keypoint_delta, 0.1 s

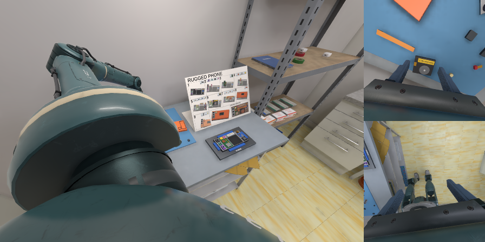R 322 192 -36, 0 100 0, 53 0 -85, 110. L -239 509 604, 0 100 0, -79 0 -62, 72. Base. Head 58 43. Camera 562, 0 68 73, 100 0 0

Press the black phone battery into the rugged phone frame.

R500500500 L497507503500500500500500500 B500500500
